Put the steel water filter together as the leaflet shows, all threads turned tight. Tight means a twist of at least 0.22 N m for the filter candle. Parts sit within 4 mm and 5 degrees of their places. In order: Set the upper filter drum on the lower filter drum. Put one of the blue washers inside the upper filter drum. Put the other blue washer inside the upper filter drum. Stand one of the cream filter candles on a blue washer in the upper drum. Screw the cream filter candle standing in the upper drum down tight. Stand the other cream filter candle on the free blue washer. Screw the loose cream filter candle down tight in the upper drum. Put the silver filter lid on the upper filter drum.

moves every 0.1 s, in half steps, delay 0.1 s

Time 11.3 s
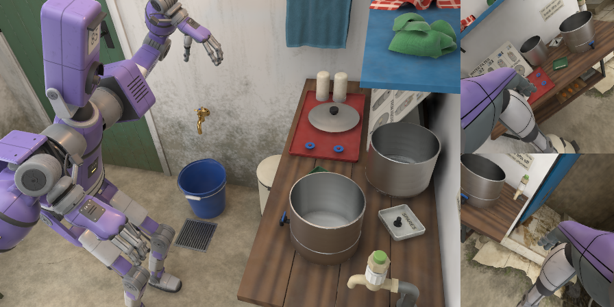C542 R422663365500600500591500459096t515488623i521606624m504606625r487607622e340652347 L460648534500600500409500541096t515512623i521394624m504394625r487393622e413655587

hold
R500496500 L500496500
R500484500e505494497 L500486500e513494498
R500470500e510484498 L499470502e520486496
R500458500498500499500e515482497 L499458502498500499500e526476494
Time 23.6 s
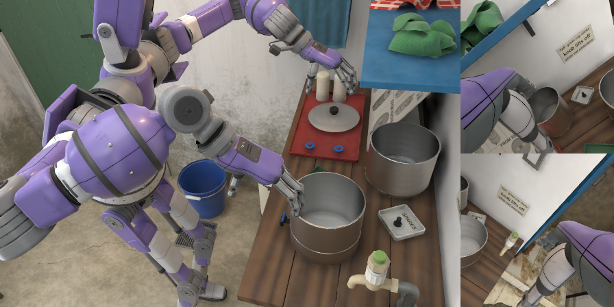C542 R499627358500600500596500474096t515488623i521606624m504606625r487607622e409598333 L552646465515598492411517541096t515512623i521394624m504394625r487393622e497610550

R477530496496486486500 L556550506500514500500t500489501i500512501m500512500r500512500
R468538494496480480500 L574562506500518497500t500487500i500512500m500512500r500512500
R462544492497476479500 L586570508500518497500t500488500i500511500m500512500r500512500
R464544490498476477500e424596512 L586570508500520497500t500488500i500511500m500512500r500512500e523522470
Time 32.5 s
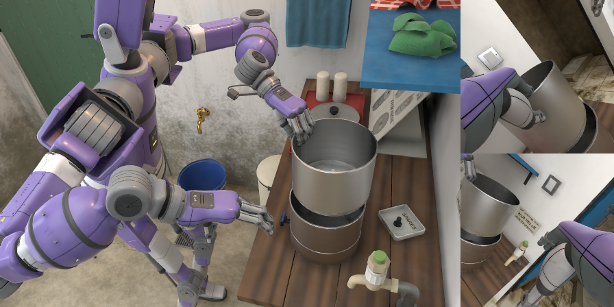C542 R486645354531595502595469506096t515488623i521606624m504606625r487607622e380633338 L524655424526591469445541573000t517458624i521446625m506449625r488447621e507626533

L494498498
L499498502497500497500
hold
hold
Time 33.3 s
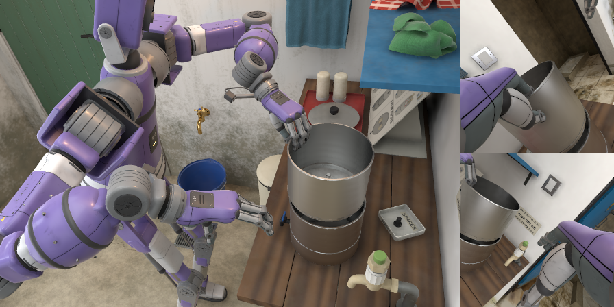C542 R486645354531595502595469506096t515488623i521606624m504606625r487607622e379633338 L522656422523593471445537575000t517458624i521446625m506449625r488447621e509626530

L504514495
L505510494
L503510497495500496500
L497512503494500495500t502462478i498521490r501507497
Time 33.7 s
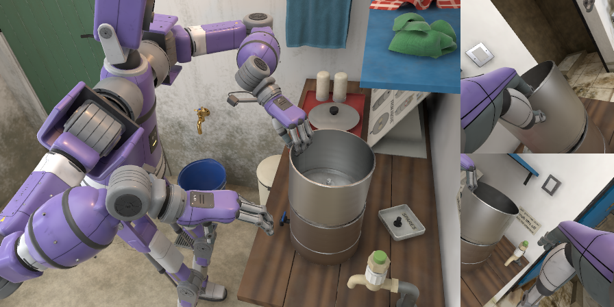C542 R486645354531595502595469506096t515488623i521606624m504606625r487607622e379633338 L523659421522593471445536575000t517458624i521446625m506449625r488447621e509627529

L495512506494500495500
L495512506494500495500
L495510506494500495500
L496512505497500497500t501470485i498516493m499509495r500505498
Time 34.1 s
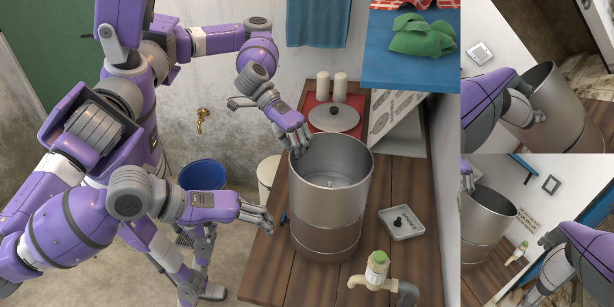C542 R486645354531595502595469506096t515488623i521606624m504606625r487607622e379633338 L522663422524592469445539574000t517458624i522446625m506449625r488447621e508631530

L497508503t500489496i499505498m500503498r500502499
Lt500501500i500499500m500499500r500499500
Lt500501500i500499500m501499500r500498500
Lt500502500i500499500m501498500r500498500
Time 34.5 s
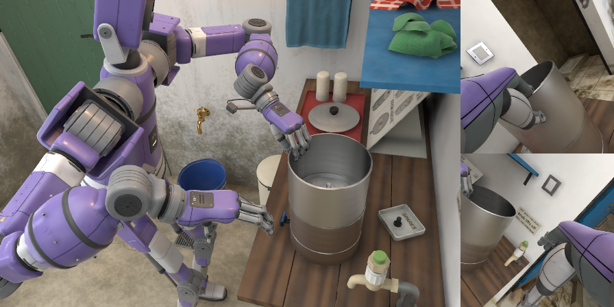C542 R486645354531595502595469506096t515488623i521606624m504606625r487607622e379633338 L522664422524592468446540574000t517460624i521445625m505448625r488447621e507632531

Li500499500m501498500r500498500
Lt499506500i500495500m501494500r500495500
Lt499511500i500488500m499488500r500490500
Lt499514500i500482499m499486500r500490500
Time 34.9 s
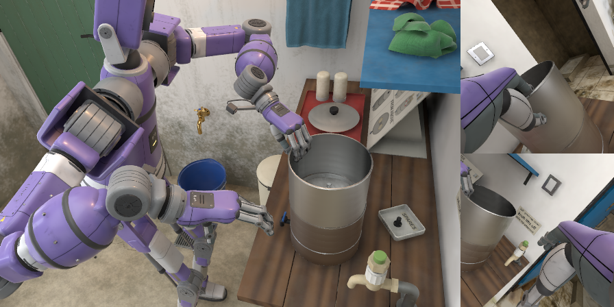C542 R486645354531595502595469506096t515488623i521606624m504606625r487607622e379633338 L522664422524591468446540574005t516463624i522441625m506445626r488443621e507633531

Li500489500m498490500r500490500
Li500498500m499495500
Li499504501
hold
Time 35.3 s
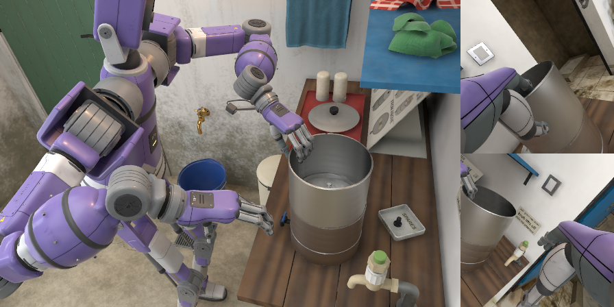C542 R486645354531595502595469506096t515488623i521606624m504606625r487607622e379633338 L522665422525591468446541574032t515476624i522427625m504431626r488431621e507633531

Li500502500
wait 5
L502500501
hold
hold
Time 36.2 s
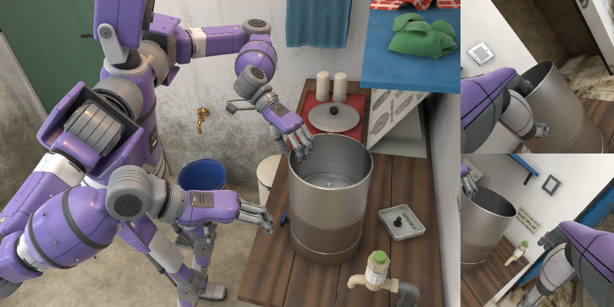C542 R486645354531595502595469506096t515488623i521606624m504606625r487607622e379633338 L522664422525591468446541574031t515477624i521431625m504430626r488430621e507633531

hold
L500482500
L501464498
L501446498502500501500e508458494
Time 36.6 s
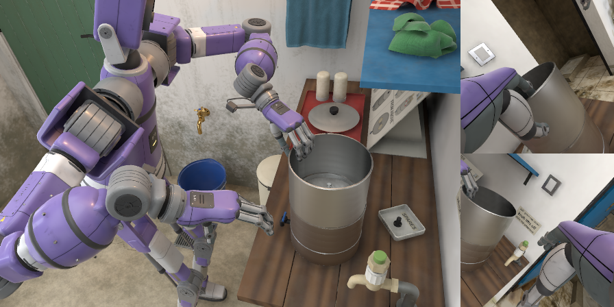C542 R486645354531595502595469506096t515488623i521606624m504606625r487607622e379633338 L522662423525591468446541574031t515477624i521431625m504430626r488430621e507632532

L504440495505498504500e510448488
L513440490511494509500
L523450485517490514500
L531460479521488518500
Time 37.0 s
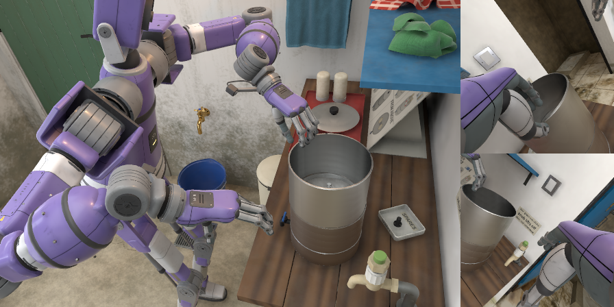C542 R486645355531595502595469506096t515488623i521606624m504606625r487607622e379633338 L524650421521594474442534574031t515477624i521431625m504430626r488430621e509622529

L535464475521488518500
L528472479517490514500
L520480486511492509500
L511490493506496505500
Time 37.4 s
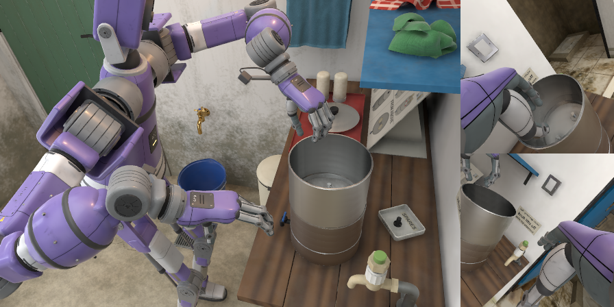C542 R486645354531595502595469506096t515488623i521606624m504606625r487607622e379633338 L530643417511599488433516572031t515477624i521431625m504430626r488430621e512612517

hold
hold
Li500499500
Lt500503501i500494501m500498500r500501500
Lt499514502i501483502m500489501r500511495
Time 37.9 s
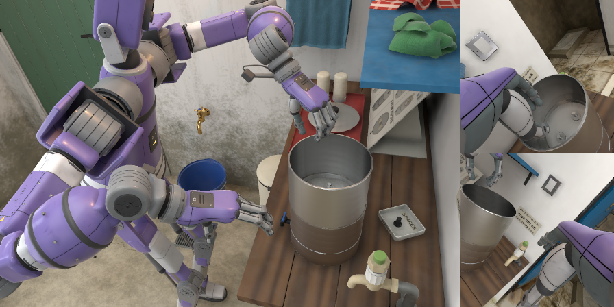C542 R486645354531595502595469506096t515488623i521606624m504606625r487607622e379633338 L531643417509599490432514572032t515477624i521430626m504430626r488430621e513611514

Lt500526501i502474501m501476502r502528475
Lt500529498i502475498m502470500r502527459
Lt500521496i501482496m502476498r502514456
hold
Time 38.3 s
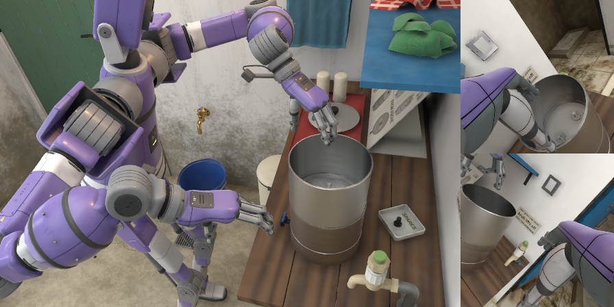C542 R486645354531595502595469506096t515488623i521606624m504606625r487607622e379633338 L531643417509599490432514572089t515505625i523401626m506402627r490460586e513611515

Lt500504499
Lr500500496
hold
Lt500497501i500501501m500501500
L505502510t500490501i500511501m500506500
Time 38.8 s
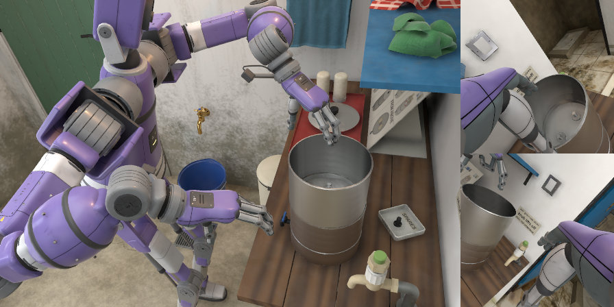C542 R486645354531595502595469506096t515488623i521606624m504606625r487607622e379633338 L531643417509599490432514572096t515512623i523394624m506394625r490460567e513611515

L513506525498498499500t500489501i500516501m500512500
L525512548498496499500t500488500i500513500m500512500
L537518571497496497500t500489500i500510500m500512500e483512569
L543524585497494497500t500488500i500512500m500512500
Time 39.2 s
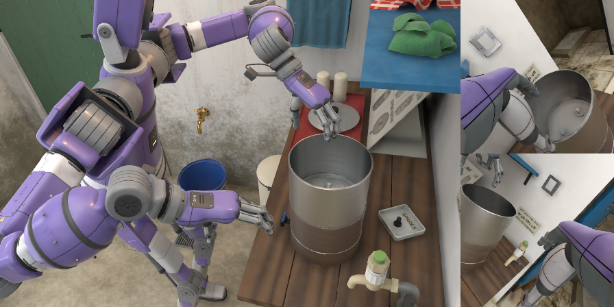C542 R486645354531595502595469506096t515488623i521606624m504606625r487607622e379633338 L534644422510599490431515571078t515500624i523409625m506405625r490460566e512612520

L544528587498494499500t500487500i500511500m500512500
L542538583500496500500t500495500i500505500m500510500
L542550580500496503500t500497500i500503500m500505500
L538560575t500501500i500501500m500501500
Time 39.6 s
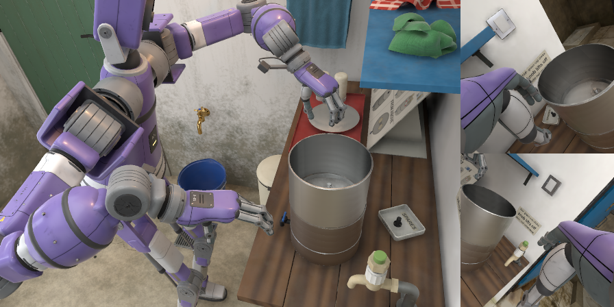C542 R486645354531595502595469506096t515488623i521606624m504606625r487607622e379633338 L543650441512599488429516568051t515486624i523422625m506420625r490460566e506617537

L536566568503498503500t501491499i500505499m500503499r500500498e471520546
L533574566t500498500i501500500m500501500r500500499e474518536
L532576561505498504500t500494500i500502500m500504500
L531580559505498504500t500502500i500498500m500500501r500500501
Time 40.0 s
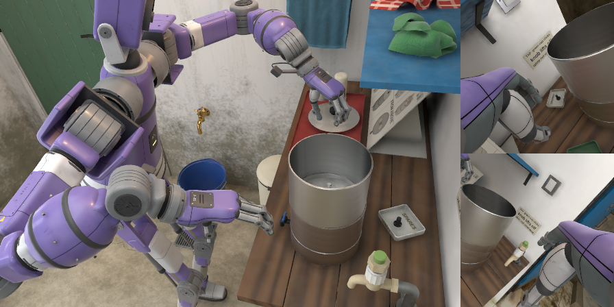C542 R486645354531595502595469506096t515488623i521606624m504606625r487607622e379633338 L551665456510599490427514567043t515482624i524425625m506423625r490460565e499622547

L531580559505500504500t500502500i500499500m500499500
L530582560505500504500
L530578554505498504500
L530580554505498504500
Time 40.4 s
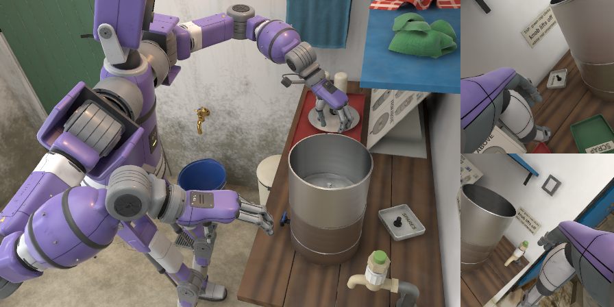C542 R486645354531595502595469506096t515488623i521606624m504606625r487607622e379633338 L557682469507600493427510567045t515483624i524423625m506423625r490460566e496628551

L530582557505500504500
L530580557505500504500e498516496
L530582557505500504500e502518491
L530580554503500503500e503524487
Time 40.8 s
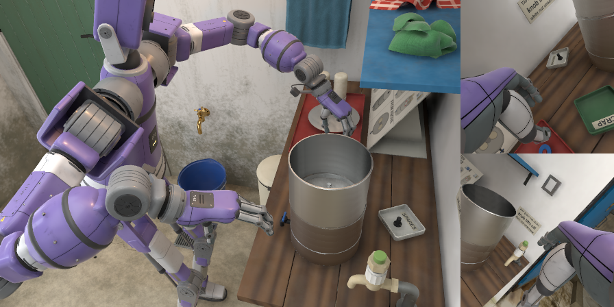C542 R486645355531595502595469506096t515488623i521606624m504606625r487607622e379633338 L564700481503600496426505567046t515483624i524423625m506423625r490460566e495632551

L527582555505498504500
L526564546
L518548531503500503500
L510528519
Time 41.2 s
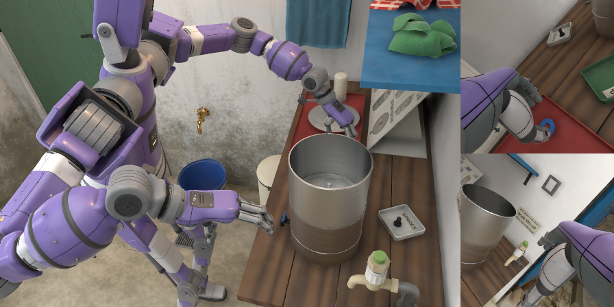C542 R486645354531595502595469506096t515488623i521606624m504606625r487607622e379633338 L569716493501600499425501566046t515483624i524423625m506423625r490460566e496638548

hold
hold
L500500500
L500508500
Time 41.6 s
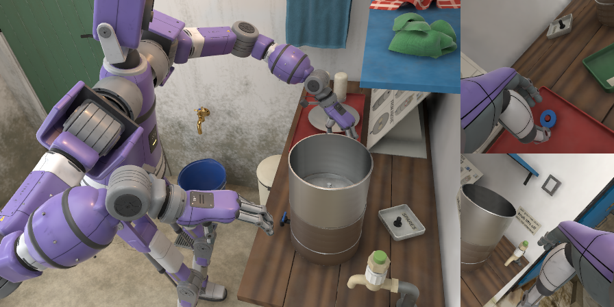C542 R486645354531595502595469506096t515488623i521606624m504606625r487607622e379633338 L571720495500600500425500567046t515483624i524423625m506423625r490460566e496640546

L501518498
L501526498
L501528498
L500526500
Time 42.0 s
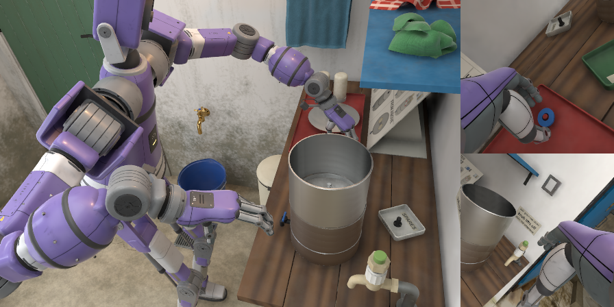C542 R486645354531595502595469506096t515488623i521606624m504606625r487607622e379633338 L571723495500600500425500567046t515483624i524423625m506423625r490460566e496642545

L500522500
L503512500
hold
L500500500501500498500
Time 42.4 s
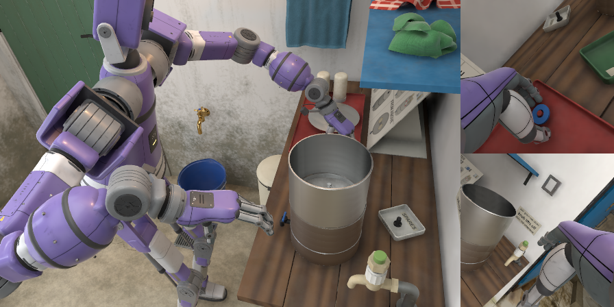C542 R486645354531595502595469506096t515488623i521606624m504606625r487607622e379633338 L571728495500600500425500567046t515483624i524423625m506423625r490460566e496645543

Lt500497500i500502500m500502500
Lt500491500i500508500m500508500
Lt500488500i500511500m500512500
Lt500489500i500511500m500512500
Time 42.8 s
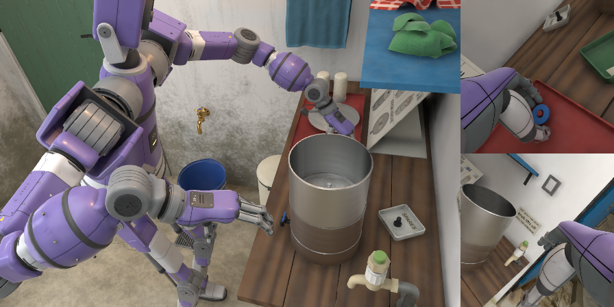C542 R486645354531595502595469506096t515488623i521606624m504606625r487607622e379633338 L571728495501600500425500567039t515480624i524426625m506426625r490460566e496645543

Lt500498500i499500500m500500499
Lt501494498i499501499m500499499r500500497
hold
L500490500t501492498i500506499m500504499r500500497
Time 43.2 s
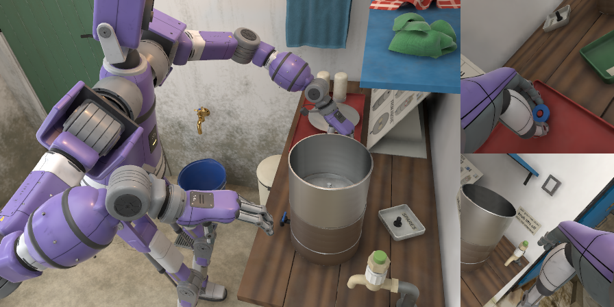C542 R486645354531595502595469506096t515488623i521606624m504606625r487607622e379633338 L571728495500600500425500567029t515475625i523430625m506431625r490460565e496645543

L500480500m500505499r500500497
L500476500t500494499
L500478500r500500497
L500488500
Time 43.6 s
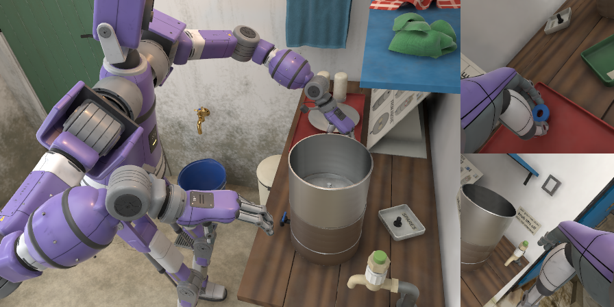C542 R486645354531595502595469506096t515488623i521606624m504606625r487607622e379633338 L571724495501600500425500567027t515474624i524431625m506433625r490460561e496643544

Lt501495499i499503499m500501500r500499498
L500500500
Lr500499500
L498496499
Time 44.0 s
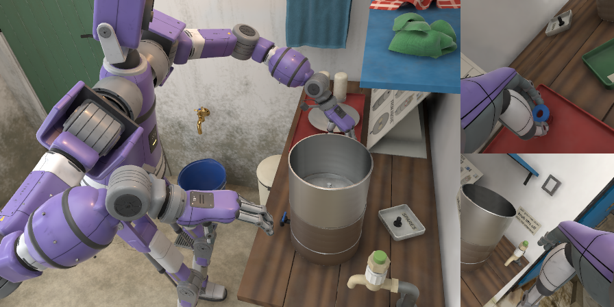C542 R486645354531595502595469506096t515488623i521606624m504606625r487607622e379633338 L571723495500600500425500567028t515475624i524431625m506432625r490459559e496642545

L496484489
L491468477499500502500e505476507
L485448459497498500500
L480430446497498500500
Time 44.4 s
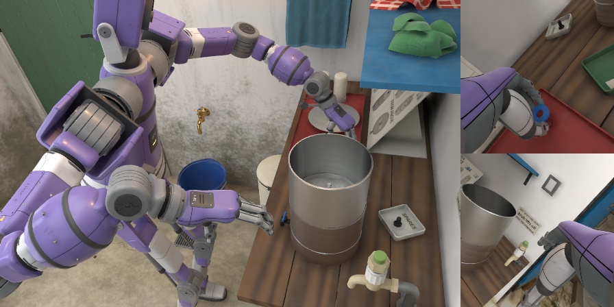C542 R486645355531595502595469506096t515488623i521606624m504606625r487607622e379633338 L570719493500600500425500567028t515475624i524431625m506432625r490458559e496640546

L477418441499498502500
L475416437497498503500t500493499
L475418437i499504500m500502500
L477418438496498502500t501492498m500503499r500500499
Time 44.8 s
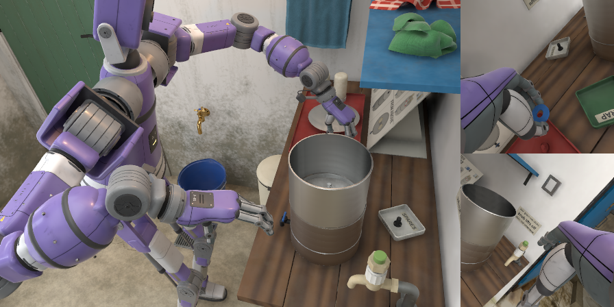C542 R486645354531595502595469506096t515488623i521606624m504606625r487607622e379633338 L565703480500600498424501565028t515475624i524431625m506432625r490458559e497633548

L478418436t501493499i499505499r500499499e515468489
L477416435497498500500r500499499
L474418435499498502500
L475418437497498503500
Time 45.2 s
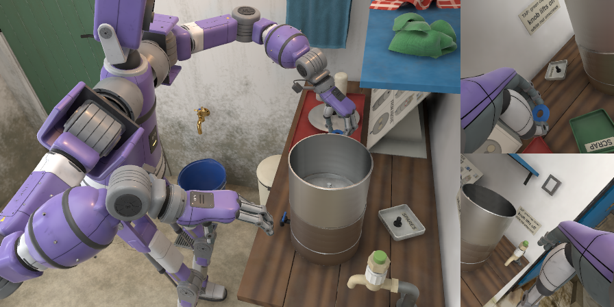C542 R486645354531595502595469506096t515488623i521606624m504606625r487607622e380633338 L560685466499600496423502564028t515475624i524432625m506433625r490458558e500627545

L475418434497498503500
L475420434497498500500
L477424435497498500500e521464460
L476422430497498503500e523460451
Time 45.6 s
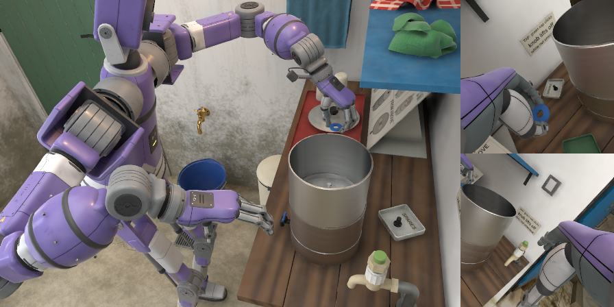C542 R486645354531595502595469506096t515488623i521606624m504606625r487607622e380633338 L555668452498600494422502563028t515475625i524432625m506433625r490457558e505621539

L474430425497498503500e524462444
L473446424
L473462421499498504500
L473484421500498506500
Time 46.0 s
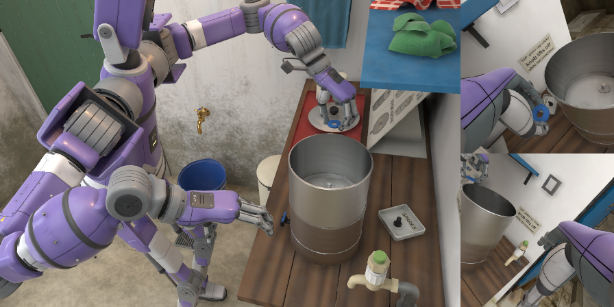C542 R486646354531595502595469506096t515488623i521606624m504606625r487607622e380633338 L549653437497600493421502562028t515475625i524432625m506433625r490457558e510613528

L476518424502500507500
L480542425502500507500
L480564428502500507500e510522430
L482572432502500507500e506526434
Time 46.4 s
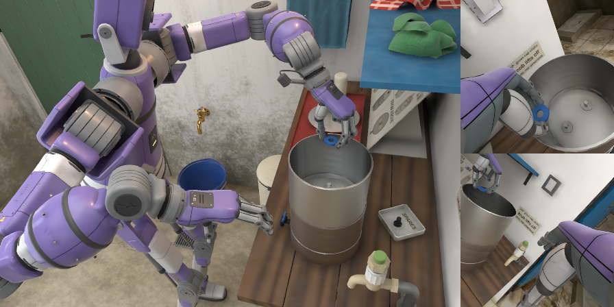C542 R486645354531595502595469506096t515488623i521606624m504606625r487607622e380633338 L544655420492599494421497561028t515475625i524432625m506433625r490457558e513614512

L481582433502500510500e503536432
L482586438502500510500e499542433
L484574444502500507500e495538441
L486568451503502505500e493536447
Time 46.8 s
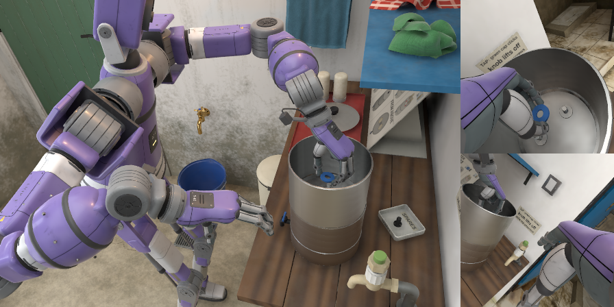C542 R486645354531595502595469506096t515488623i521606624m504606625r487607622e379633338 L540672406485599496421490561028t515475625i524432625m506433625r490457558e514621497

L489552464502502504500e494528461
L494534476500500503500e495518475
L496518489
hold
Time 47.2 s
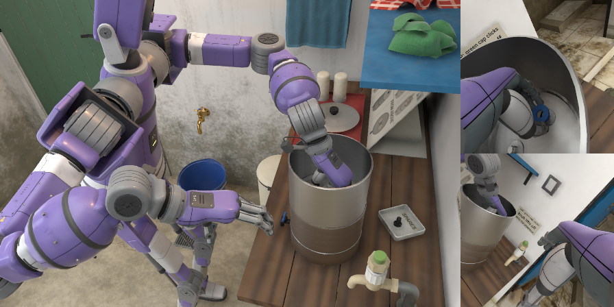C542 R486645354531595502595469506096t515488623i521606624m504606625r487607622e379633338 L537683397481598498422486561028t515475625i524432625m506433625r490457558e513627488

L500500500
hold
hold
L501504498500498500500
L501510498500496500500
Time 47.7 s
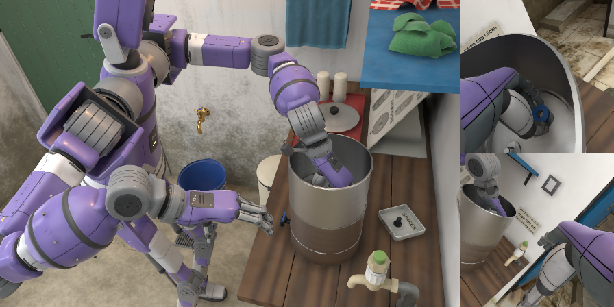C542 R486645354531595502595469506096t515488623i521606624m504606625r487607622e379633338 L537684397481598498422486561028t515475625i524432625m506433625r490457558e513627488

L501514498
L500514500
L500514500
L500514500t500494499i500503500m500501500
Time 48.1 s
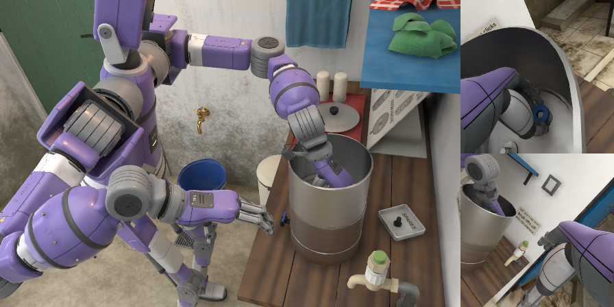C542 R486645354531595502595469506096t515488623i521606624m504606625r487607622e379633338 L537687397481598497421486560027t515475625i524432625m506433625r490457558e513629487

L500510500t500498500i500501500
Lt500501500i500499500m500499500
Li500498500m500498500
Lt500502500i500498500m500497500
